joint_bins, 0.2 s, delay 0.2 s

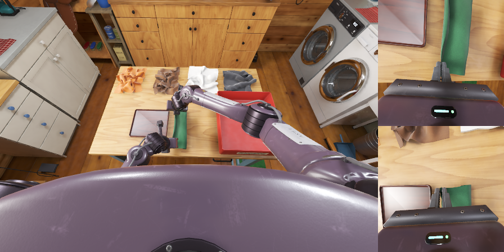R joints 54 3 -81 55 -42 -35 117, 578 84 45, 38 21 -90, 3 -98 -21, 6. L joints -22 16 -21 115 -18 -65 44, 363 92 46, 33 -19 -93, -4 -98 19, 2. Torso joints 845. Base. Head 0 63. Camera 118 1 736, 45 0 -89, 0 -100 0

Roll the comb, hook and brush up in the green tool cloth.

126 124 126 120 133 131 124 11 129 129 127 123 130 132 127 7 128 128 128 128 128 128
